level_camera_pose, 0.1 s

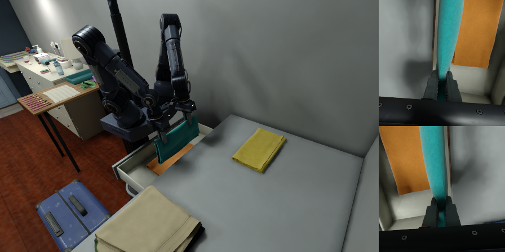R -175 624 771, 12 99 -10, 75 -15 -64, 11. L -52 624 917, 12 99 -10, -75 16 64, 11. Base. Camera 1600, -4 58 81, 100 8 0
R456656443512599490575485436011 L487656479512599490425516564011 B500500500

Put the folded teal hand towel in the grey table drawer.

R456659443512599490575485436007 L487658479512599491425515564008
